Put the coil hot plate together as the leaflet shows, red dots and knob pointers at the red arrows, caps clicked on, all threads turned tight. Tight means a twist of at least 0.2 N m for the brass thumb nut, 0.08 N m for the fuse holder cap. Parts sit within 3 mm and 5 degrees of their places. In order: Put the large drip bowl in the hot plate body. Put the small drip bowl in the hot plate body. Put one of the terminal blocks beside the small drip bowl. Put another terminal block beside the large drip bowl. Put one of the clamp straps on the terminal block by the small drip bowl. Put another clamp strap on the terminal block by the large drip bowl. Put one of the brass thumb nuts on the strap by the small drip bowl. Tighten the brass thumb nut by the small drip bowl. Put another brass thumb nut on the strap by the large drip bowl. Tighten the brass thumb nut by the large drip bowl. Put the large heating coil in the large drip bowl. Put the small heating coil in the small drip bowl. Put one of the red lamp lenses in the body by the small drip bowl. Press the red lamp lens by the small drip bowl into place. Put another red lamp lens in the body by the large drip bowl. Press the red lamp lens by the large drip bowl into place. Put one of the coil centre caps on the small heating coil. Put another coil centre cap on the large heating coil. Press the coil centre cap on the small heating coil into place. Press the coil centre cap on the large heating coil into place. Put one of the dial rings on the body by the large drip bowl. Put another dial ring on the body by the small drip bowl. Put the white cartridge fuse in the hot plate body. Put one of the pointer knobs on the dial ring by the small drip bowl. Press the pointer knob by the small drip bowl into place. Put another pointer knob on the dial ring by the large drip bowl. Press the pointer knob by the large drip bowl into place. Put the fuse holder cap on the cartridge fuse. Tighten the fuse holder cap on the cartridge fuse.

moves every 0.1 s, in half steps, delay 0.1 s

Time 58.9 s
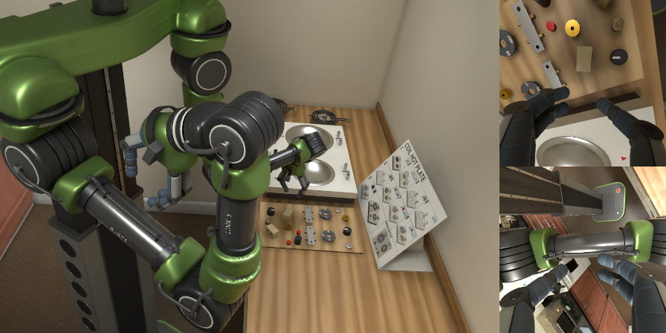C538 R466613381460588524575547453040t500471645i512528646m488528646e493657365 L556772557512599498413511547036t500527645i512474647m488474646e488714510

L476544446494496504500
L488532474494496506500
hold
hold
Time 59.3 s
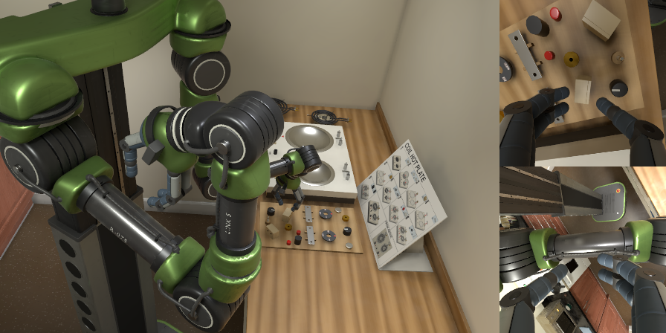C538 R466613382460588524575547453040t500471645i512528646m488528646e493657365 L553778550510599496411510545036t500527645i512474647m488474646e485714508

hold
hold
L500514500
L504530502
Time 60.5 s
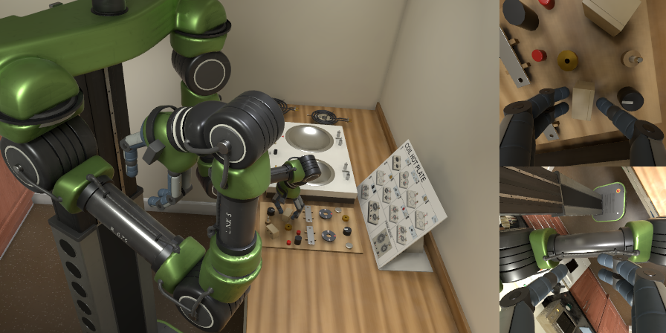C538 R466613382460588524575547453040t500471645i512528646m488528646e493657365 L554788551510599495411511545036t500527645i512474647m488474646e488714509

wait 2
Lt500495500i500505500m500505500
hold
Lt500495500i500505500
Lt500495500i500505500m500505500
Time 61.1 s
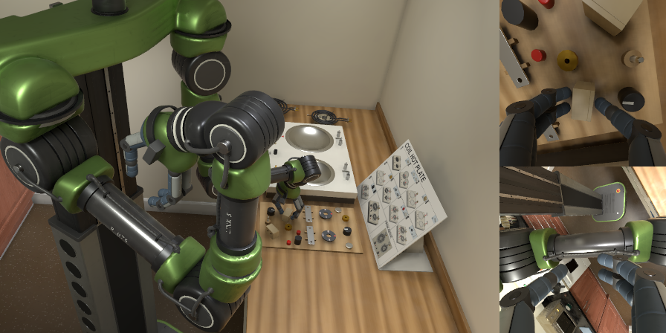C538 R467613382460588524575547453040t500471645i512528646m488528646e493657365 L554788551510599495411511545028t500523645i512478647m488478646e488714509

Lt500495500i500505500m500505500
Lt500500499i500502500m500505500
Lt500496498i500503499m500502499
Lt500490496i500507497m500506497
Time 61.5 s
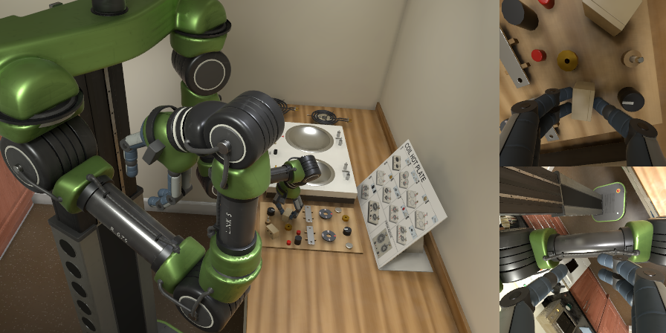C538 R467613382460588524575547453040t500471645i512528646m488528646e493657365 L554788551510599495411511545024t500522645i512481647m488481647e488714509

Lt500483494i500511496m500510496
Li500512496m500511496
L498496500
L498492500
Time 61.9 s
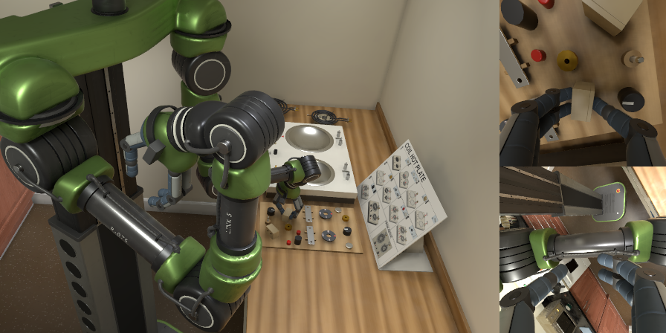C538 R467613382460588524575547453040t500471645i512528646m488528646e493657365 L554788551510599495411511545021t500519645i512481646m488481646e488714509

L502478494500506500500
L510462482500518500500m500512496
L526450460502542500500
L543446436504572502500
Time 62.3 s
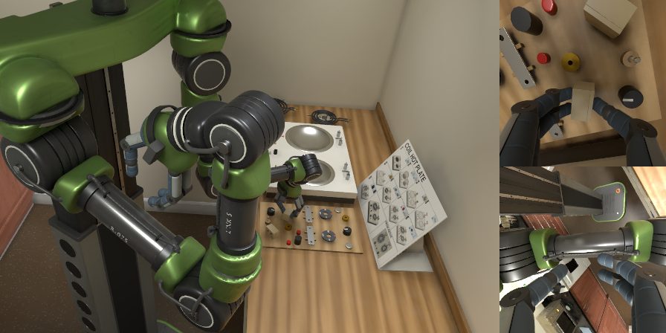C538 R467613382460588524575547453040t500471645i512528646m488528646e493657365 L556784548509599495415511552021t500519645i512481646m488481646e487714508

L557450415506598502500
L563456407506616500500
L561462407508624498500
L559466409508626498500
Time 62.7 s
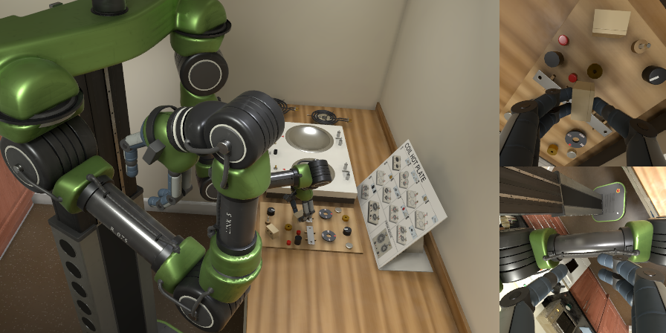C538 R467613382460588524575547453040t500471645i512528646m488528646e493657365 L564778537505600494450508586021t500519645i512481646m488481646e486714506

L557466413508628496500
L557468413506628494500
L555468414506628492500
L557468413504628492500
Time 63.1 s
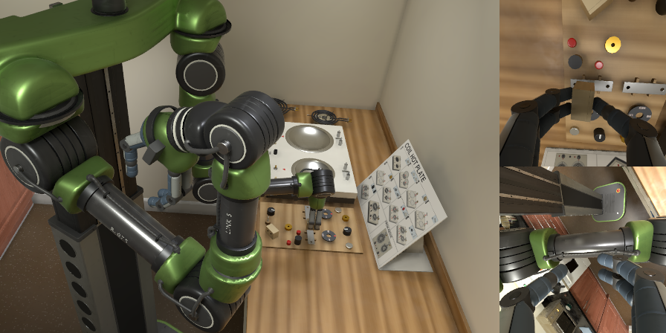C538 R466613382460588524575547453040t500471645i512528646m488528646e493657365 L575772521503600495526504596021t500519645i512481646m488481646e482715504

L559466411502626490500
L561466409502622490500
L561466411500612490500
L559468415500600490500
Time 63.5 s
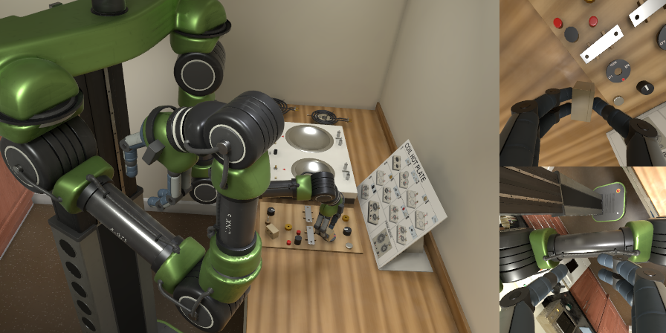C538 R466613382460588524575547453040t500471645i512528646m488528646e493657365 L584767507503600495581501559021t500519645i512481646m488481646e482715503

L553470428498580492500
L541476442498558494500
L528482460498536496500
L514490478498520498500
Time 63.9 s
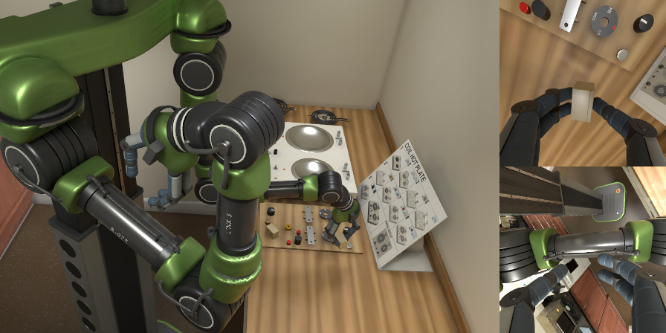C538 R467613382460588524575547453040t500471645i512528646m488528646e493657365 L592764497504600493596498527021t500519645i512481646m488481646e486714503

hold
hold
L498498500498500500500
hold
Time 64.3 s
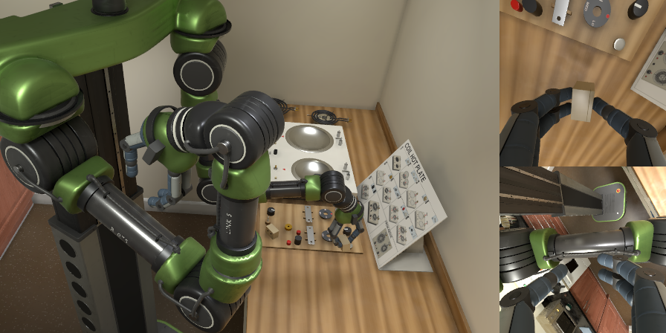C538 R466613382460588524575547453040t500471645i512528646m488528646e493657365 L593763495504600492598498521021t500519645i512481646m488481646e487714503

hold
B498503499
B494508498
B489514496
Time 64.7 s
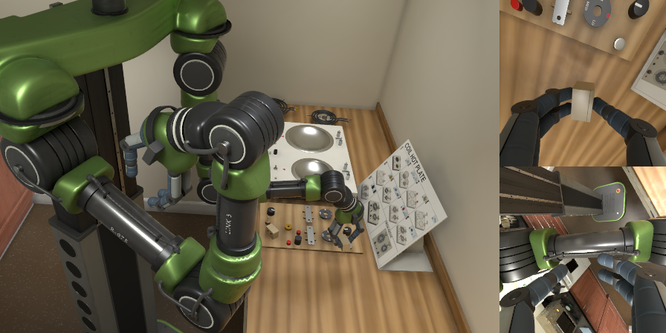C538 R466613382460588524575547453040t500471645i512528646m488528646e493657366 L593763495504600492598498521021t500519645i512481646m488481646e487714503

B484520494
B480525492
B476531490
B473535489
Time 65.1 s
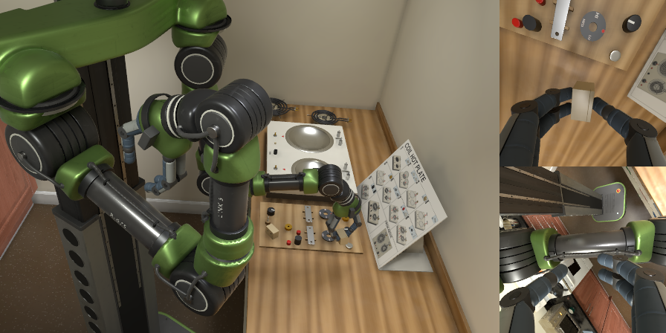C538 R462613395460588525574547451040t500471645i512528646m488528646e489657378 L592763505504600492598498519021t500519645i512481646m488481646e486714516

B469540488
B466544487
B463548485
B461551484
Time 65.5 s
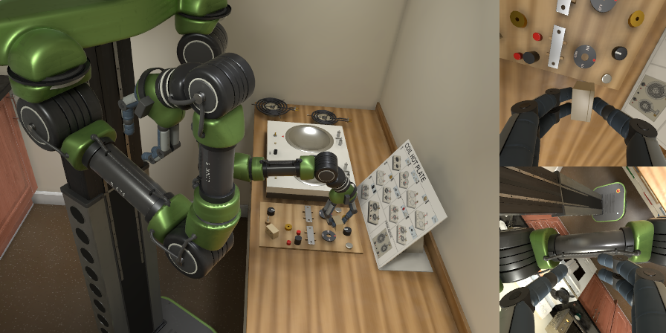C538 R458613416461588527572547449040t500471645i512528646m488528646e483657399 L591763522503600492599498515021t500519645i512481646m488481646e486714536

L498498504 B459554483
B457556483
B456558482
B455559482
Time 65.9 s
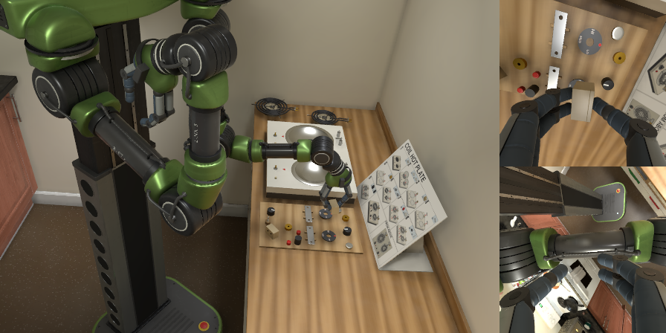C538 R453613441463588528569547445040t500471645i512528646m488528646e479657419 L591763540503600491599498511021t500519645i512481646m488481646e487714556

B455560482
B455559482
B456558482
B456557483
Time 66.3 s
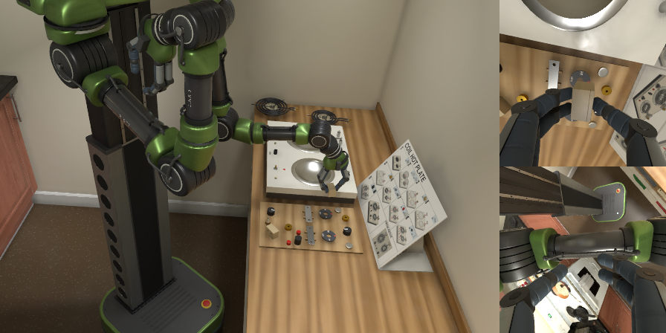C538 R449613475464588530566547441040t500471645i512528646m488528646e472657455 L593763566502600491600498505021t500519645i512481646m488481646e490714591

B458555483
B460553484
B462550485
B464546486
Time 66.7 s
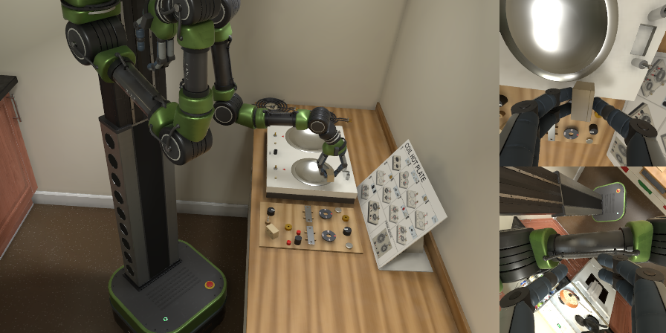C538 R447613503466588532563547438040t500471645i512528646m488528646e469657481 L595763586502600491600498500021t500519645i512481646m488481646e494714616

B468542487
B471537488
B475533490
B478527491
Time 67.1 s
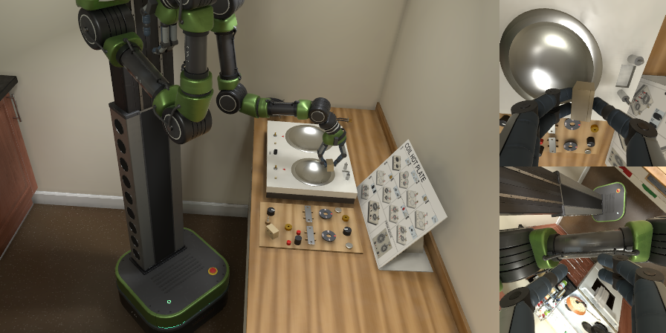C538 R447613521467588533561547436040t500471645i512528646m488528646e468657496 L597763600502600491600498497021t500519645i512481646m488481646e496714630

B483522493
B487516495
B492511497
B496505499
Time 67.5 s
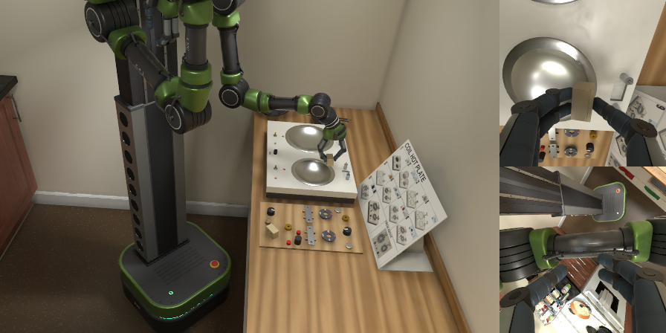C538 R446613532467588533560547435040t500471645i512528646m488528646e467657509 L598763608502600491600498495021t500519645i512481646m488481646e498714642

Lt500486495i500512495
hold
hold
hold
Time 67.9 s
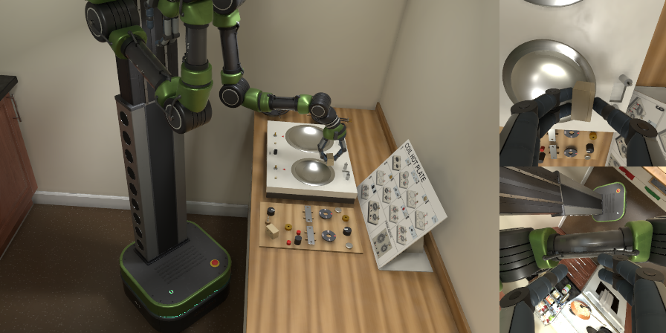C538 R446613531467588534560547435040t500471645i512528646m488528646e467657509 L598763607502600491600498495021t500519645i512482646m488481646e498714643

hold
hold
hold
hold
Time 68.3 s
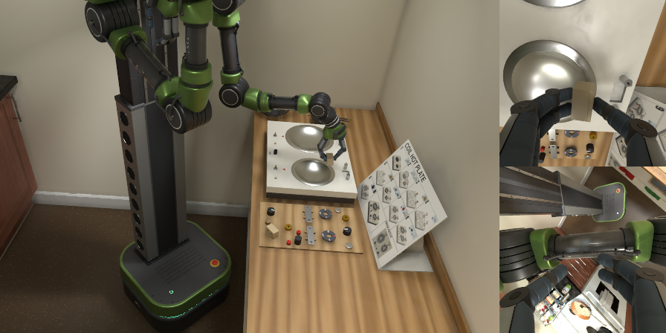C538 R446613532467588534560547435040t500471645i512528646m488528646e467657509 L598763608502600491600498495021t500519645i512482646m488481646e498714643

hold
L514496494
L534492490
L568488479
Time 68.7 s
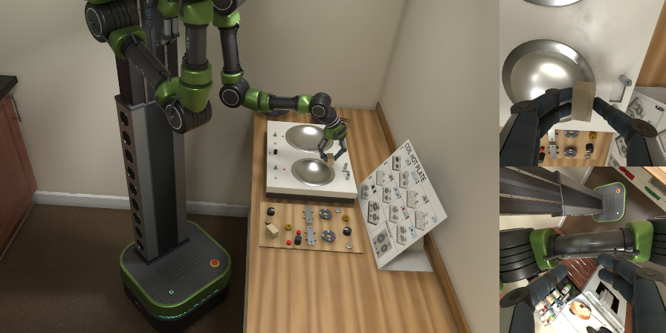C538 R446613532467588534560547435040t500471645i512528646m488528646e467657509 L600763607502600491600498495021t500519645i512482646m488481646e500714642

L588492473
L586512473
L564536481
L536548490
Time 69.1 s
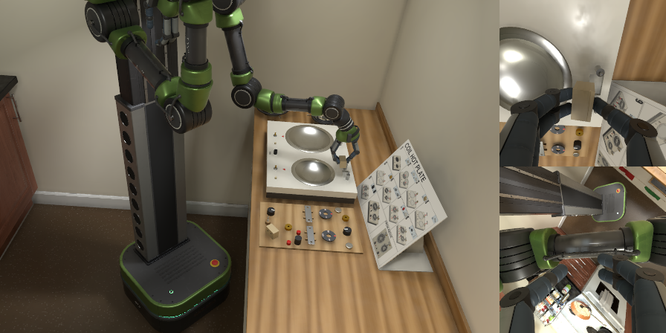C538 R447613532467588534560547435040t500471645i512528646m488528646e467657509 L613764603501600491600498495021t500519645i512482646m488481646e513711638

L514544496
L502528500
hold
hold
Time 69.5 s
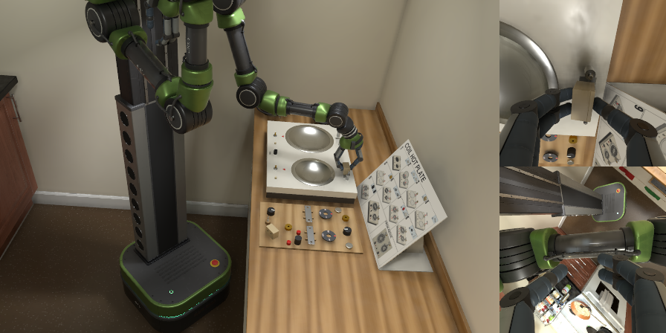C538 R446613532467588534560547435040t500471645i512528646m488528646e468657509 L615770603501600491600498495021t500519645i512482646m488481646e515711637

hold
hold
L498498500
hold
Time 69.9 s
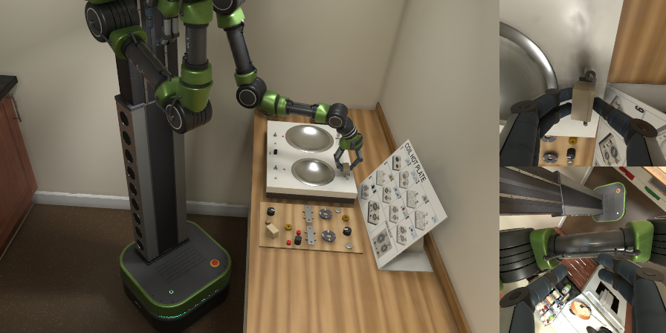C538 R446613532467588534560547435040t500471645i512528646m488528646e467657509 L615771603502600491600498495021t500519645i512482646m488481646e515711637

L498498502500498498500
L502500504498498496500
L506500504496498496500
L506502504
hold
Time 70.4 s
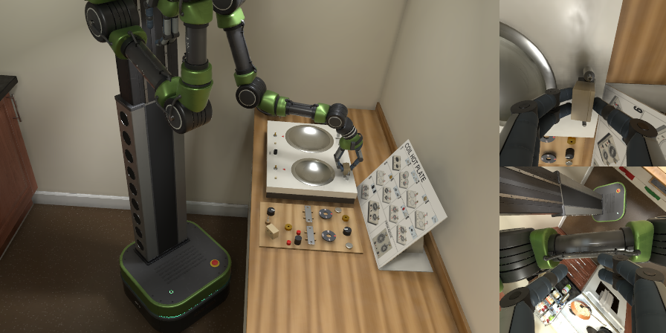C538 R446613532467588534560547435040t500471645i512528646m488528646e467657509 L616771603503599490600496496021t500519645i512482646m488481646e515711637

hold
L498498500
hold
hold
L496498500500502498500
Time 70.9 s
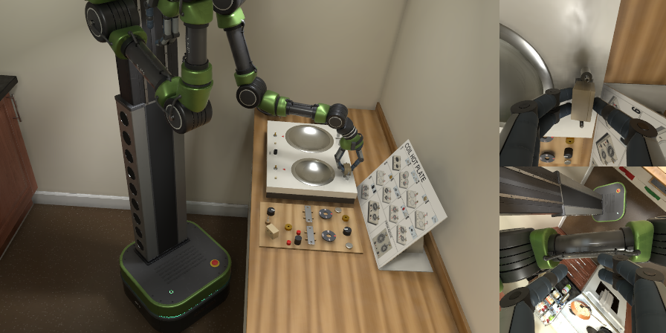C538 R446613532467588534560547435040t500471645i512528646m488528646e467657509 L617771603503599489600496496021t500519645i512482646m488481646e515711637

L498502502
L498504502
L498508502i500512496m500513495
L494508502
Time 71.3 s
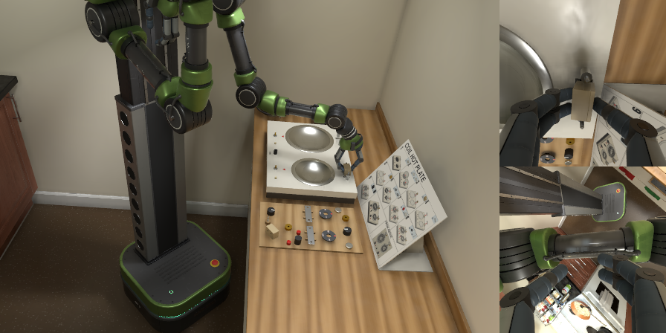C538 R446613532467588534560547435040t500471645i512528646m488528646e467657509 L617772603504599489600495495021t500519645i512482646m488482646e515711638

L492504506
L490502506
L494500506
L496502504
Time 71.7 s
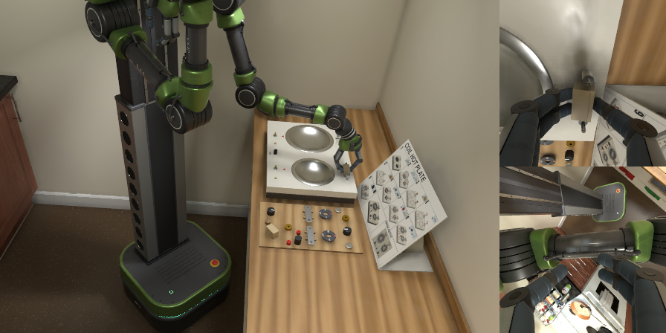C538 R446613532467588534560547435040t500471645i512528646m488528646e467657509 L616773603504599489600495495021t500519645i512482646m488482646e514711638

L498506502502500504500
L500508498506500508500
L502510496510500514500
L504508496512500518500
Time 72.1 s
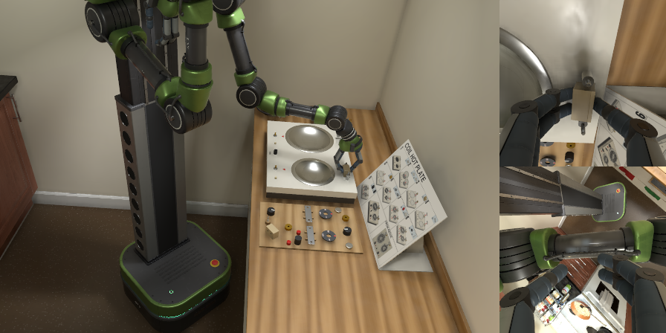C538 R446613532467588534560547435040t500471645i512528646m488528646e467657509 L616774603501600491600498495021t500520645i512482646m488482646e516710637

L504506494514500518500
L504504496510500514500
L500500498508500508500
hold
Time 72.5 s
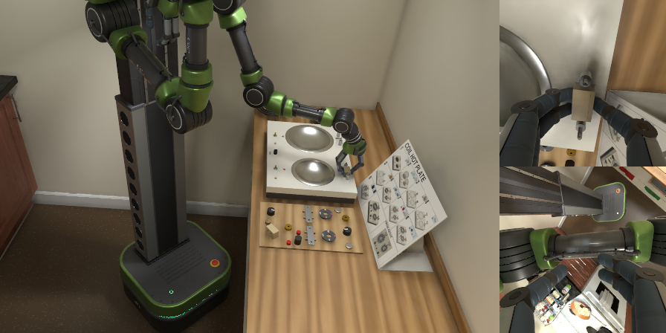C538 R447613532467588534560547435040t500471645i512528646m488528646e467657509 L617775603493600497600507495021t500520645i512482646m488482646e522708635

hold
L498498500
hold
Lt500490497i500508498m500509497
Lt500496499i500503499m500503499
Lt500501500i500499500m500499500
Lt500502500i500498500m500498500
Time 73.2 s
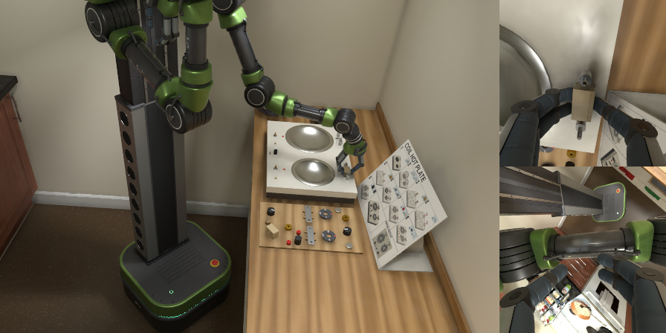C538 R446613532467588534560547435040t500471645i512528646m488528646e467657509 L617775603492600499600508495025t500522645i512480646m488480646e523707634

Lt500503500i500497500m500497500
Lt500504500i500496500m500496500
hold
Lt500503500i500497500m500497500
L498496500i500498500
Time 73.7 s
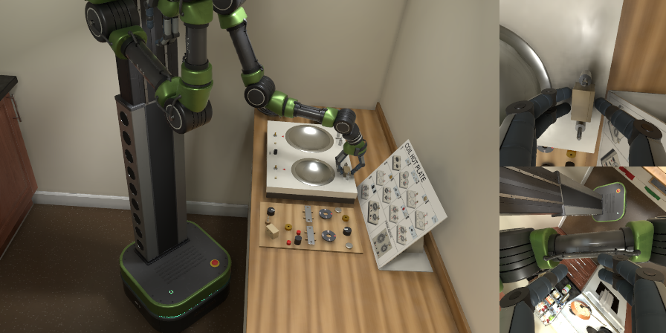C538 R446613532467588534560547435040t500471645i512528646m488528646e467657509 L617775603492600499600508495034t500526645i512476646m488476646e523707634

Li500498500m500498500
Lt500501500
L498494500
L498486500
L494460498
L484436490500498500500
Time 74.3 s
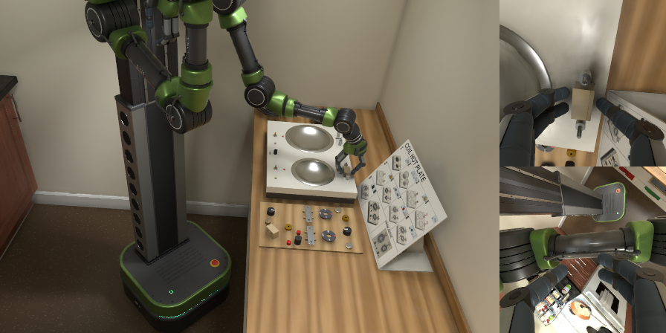C538 R446613532467588534560547435040t500471645i512528646m488528646e467657509 L617774603492600499600508495036t500527645i512474646m488474646e523707634

L454428460500494500500
L417436429500490500500
L387456399500482498500
L371474383500476498500
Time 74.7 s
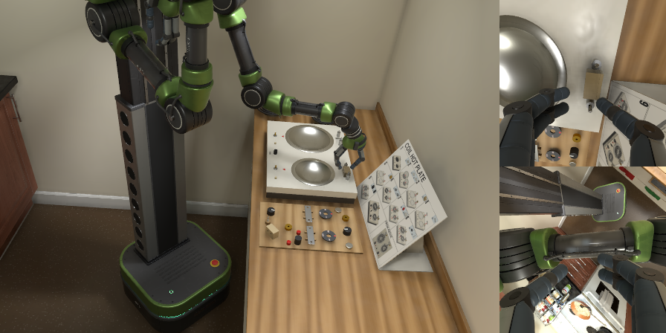C538 R447613532467588534560547435040t500471645i512528646m488528646e467657509 L610764596493600498600507499036t500527645i512474646m488474646e516710633

L363488377500468498500
L361496375502462498500
L361498375502458498500
L363498375502456496500
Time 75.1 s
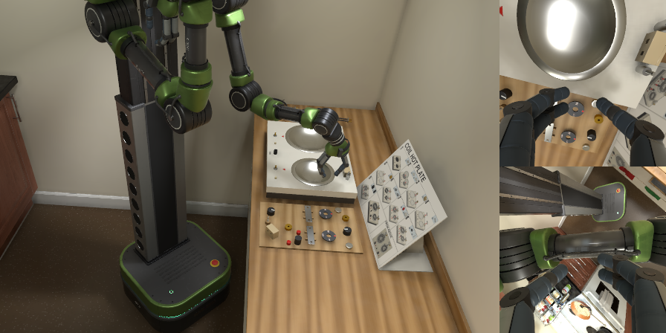C538 R446613532467588534560547435040t500471645i512528646m488528646e467657509 L591762579494600498599506513036t500527645i512474646m488474646e509711631

L363498375502456496500
L363500375502456498500
L363502375502458498500
L363508375502462498500
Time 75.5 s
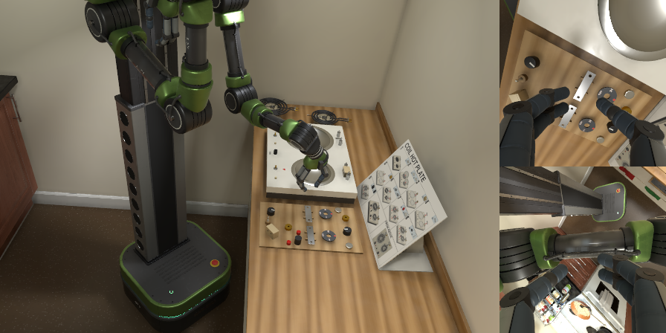C538 R446613532467588534560547435040t500471645i512528646m488528646e468657509 L570762559497600498593503536036t500527645i512474646m488474646e505711624

L367520379500470498500
L373536385500476498500
L395556407500484500500
L419570429500488500500
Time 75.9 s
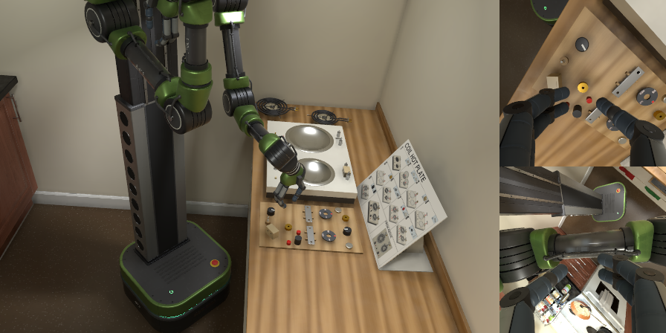C538 R446613531467588534560547435040t500471645i512528646m488528646e468657509 L547766537499600499584501554036t500527645i512474646m488474646e502705607

L450570456
L472560478
L488538492
hold
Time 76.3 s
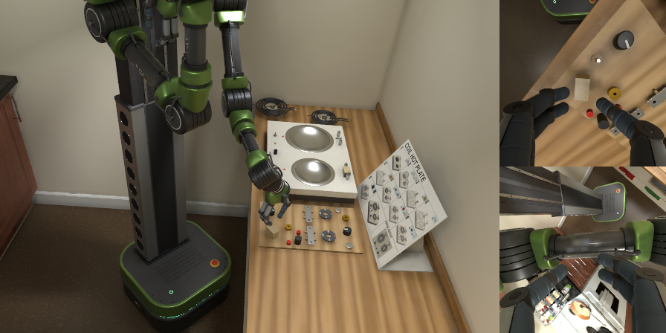C538 R446613531468588534560547435040t500471645i512528646m488528646e468657509 L539776529500600499582501557036t500527645i512474646m488474646e501702601

hold
hold
hold
hold
hold
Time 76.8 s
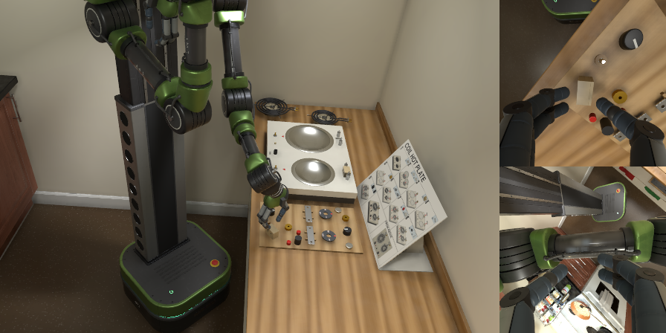C538 R446613531468588534560547435040t500471645i512528646m488528646e467657509 L538778529499600499582501557036t500527645i512474646m488474646e501702601

L502498504
L502498506
hold
hold
hold
